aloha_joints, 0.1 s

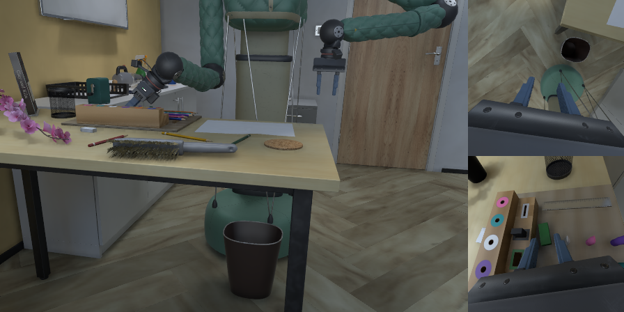R joints 2 -4 2 99 -47 -87 72, 662 -369 778, 15 -69 -70, -98 -21 0, 32. L joints 8 64 -53 134 41 -82 63, 383 292 841, 0 0 -100, 0 -100 0, 46. Torso joints 858. Base. Camera 1739 190 958, -95 -17 -27, -18 98 2
[0.145, 1.112, -0.922, 2.347, 0.717, -1.433, 1.094, 0.41, 0.042, -0.072, 0.039, 1.721, -0.829, -1.522, 1.259, 0.29, 0.858, 0.000, 0.000, 0.000]

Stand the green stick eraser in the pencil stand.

[0.145, 1.112, -0.922, 2.348, 0.717, -1.433, 1.095, 0.41, 0.040, -0.069, 0.045, 1.702, -0.825, -1.502, 1.270, 0.29, 0.858, 0.000, 0.000, 0.000]
